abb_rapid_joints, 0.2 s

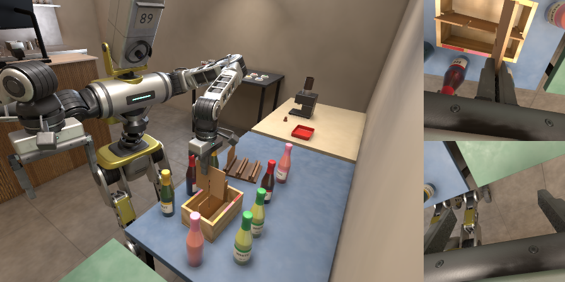R joints 147 70 -124 108 -67 104 -145, 360 -350 341, 0 0 -100, 0 -100 0, 110. L joints 112 12 -109 88 -67 77 76, 440 5 221, 0 0 -100, 11 -99 0, 2. Torso joints 427. Base. Camera 847 -430 663, -58 65 -49, 73 68 4
T_ROB_R: MoveAbsJ [147.4,70.0,-124.4,108.4,-66.8,103.8,-144.5], vmax, fine, tool0;
T_ROB_R: g_MoveTo 110.0;
T_ROB_L: MoveAbsJ [112.3,11.7,-109.4,88.0,-67.1,77.3,76.2], vmax, fine, tool0;
T_ROB_L: g_MoveTo 2.0;
Set_torso [426.9];
Set_base [0.0,0.0,0.0];

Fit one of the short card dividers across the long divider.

T_ROB_L: MoveAbsJ [111.0,11.7,-110.2,88.5,-68.4,75.9,76.6], vmax, fine, tool0;
T_ROB_L: g_MoveTo 0.0;
